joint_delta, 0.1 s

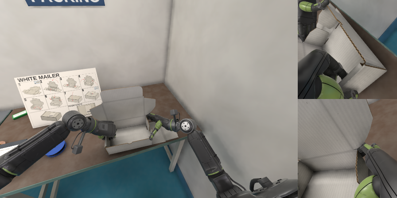R joints 3 19 0 109 63 -60 35, 469 -129 910, 3 90 -44, 99 -10 -12, 96, tips 18 -37 106, 22 129 108, 4 131 108, -13 131 105, -31 126 83. L joints 59 34 -68 96 78 -64 -49, 478 63 887, 25 7 -97, 11 99 10, 2, tips 16 -29 124, 18 -47 120, 6 -46 59, -10 -43 56, -22 -42 51. Torso joints 448. Base. Head -18 40. Camera 101 -27 1428, 73 -24 -64, -31 -95 0

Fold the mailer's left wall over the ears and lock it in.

R494493495494504518467500t484503501i501498501m500500500r500500500l500500500 L491511507497517507479498t504459480i504517488m500500503r500500500l500500500 B500500500
